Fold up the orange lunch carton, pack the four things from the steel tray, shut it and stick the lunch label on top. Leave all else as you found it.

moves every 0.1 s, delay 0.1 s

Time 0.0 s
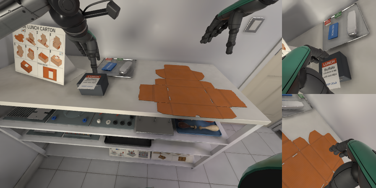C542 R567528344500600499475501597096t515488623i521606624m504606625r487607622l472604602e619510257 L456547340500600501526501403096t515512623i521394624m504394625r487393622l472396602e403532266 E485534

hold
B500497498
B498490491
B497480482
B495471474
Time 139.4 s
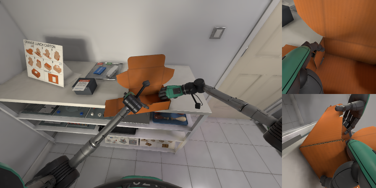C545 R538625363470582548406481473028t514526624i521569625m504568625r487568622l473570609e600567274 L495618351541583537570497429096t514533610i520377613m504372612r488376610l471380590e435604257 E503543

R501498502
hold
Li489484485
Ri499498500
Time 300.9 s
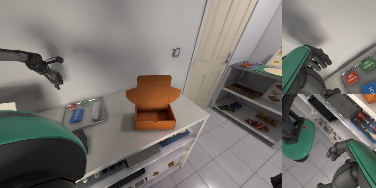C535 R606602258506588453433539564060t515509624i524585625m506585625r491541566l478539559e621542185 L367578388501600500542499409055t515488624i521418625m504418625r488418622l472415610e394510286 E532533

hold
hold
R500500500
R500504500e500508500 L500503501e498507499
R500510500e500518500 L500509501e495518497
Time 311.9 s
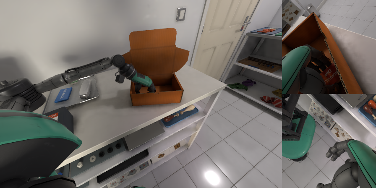C541 R598597247506588453433539563060t515509624i524585625m506585625r491541566l478539559e616548173 L497590345500600500400500497034t515479625i521429626m504431625r487434621l473434609e402547304 E532533

Lt500502500i500498500m500498500r500497500l500496500
Lt500504500i500496500m500496500r500496500l500496500
Lt499505500i500495500m500497500
Lt499505500
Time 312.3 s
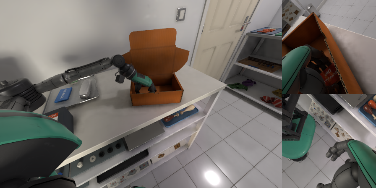C541 R598597247506588453433539563060t515509624i524585625m506585625r491541566l478539559e616548173 L498590345500600500400500497038t515480624i521426625m504428625r487430621l473430609e402547304 E532533

Lt499505500i500497500
hold
hold
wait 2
L499479500t500501500
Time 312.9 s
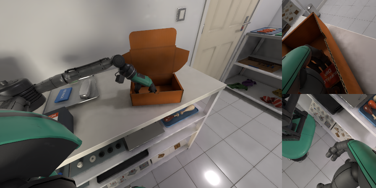C541 R598597247506588453433539563060t515509624i524585625m506585625r491541566l478539559e616548173 L497590345500600500400500497044t514484624i521424625m504427625r487429621l473429609e402547304 E532533

L498458500i499499500
L493449500t500498500i500502500m500499500r500496500l500495500
L485453500t501497500l500494500
L471463501t501497500
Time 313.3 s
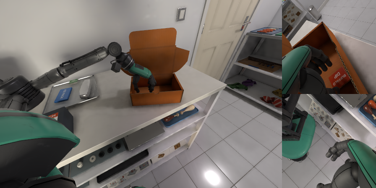C541 R598597247506588453433539563060t515509624i524585625m506585625r491541566l478539559e615548173 L495574345500600501400500497045t514484624i520424625m504426625r487427621l473426609e401543304 E532533

L459475502t501498500
L452486502
L449493502t500499500
L449496503500500501500
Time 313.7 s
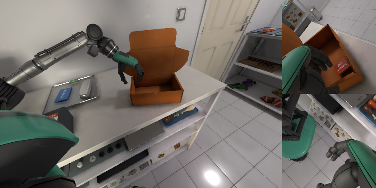C541 R598597247506588453433539563060t515509624i524585625m506585625r491541566l478539559e616548173 L478565346500600501400500497042t515482624i521425625m504426625r487425621l473423609e391535293 E532533

L449498505501499501500t500502500i500497500m500496500r500497500l500496500e482484470
L450500509502498501500t500508500i500492500m500491500r500491500l500492500e486490474
L451502513503497501500t500512500i500488500m500487500r500488500l500490501
L453504517504496501500t500510500
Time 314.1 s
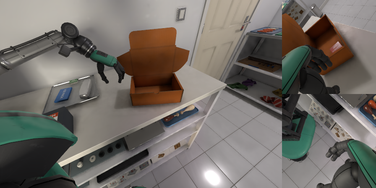C541 R598597247506588453433539563060t515509624i524585625m506585625r491541566l478539559e616548173 L456564349500600503400500495052t515486624i521420626m504420625r487419622l473417609e385529281 E532533

L454506521506495502500l501498500
L456506523507494502500l500498499
L456506524507493502500
L456506524507494502500
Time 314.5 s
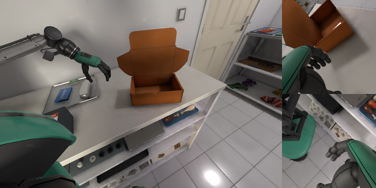C541 R598597247506588453433539563060t515509624i524585625m506585625r491541566l478539559e616548173 L439566356498599510401499488067t515494624i521413625m504412625r487412621l474414610e383527276 E532533

L456506524507494502500
L457507524507494502500
L457507524508493502500
L457506524508493503500
